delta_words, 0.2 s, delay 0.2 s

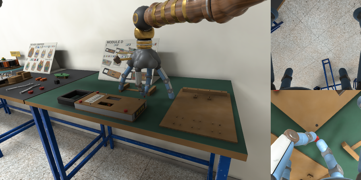R 24 239 612, -4 100 3, 45 -1 89, 7, tips 0 -12 177, 116 0 176, 0 15 178, -116 0 177. L -1096 90 809, 0 100 0, 91 0 -42, 195, tips 0 110 179, 110 0 179, 0 -110 179, -110 0 179. Base. Camera 306, -2 35 93, 100 6 0

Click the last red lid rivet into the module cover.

R left 24 down 4 near 5 tipaway 0 close 7t500510494i500500500m500484491r500500500 L right 0
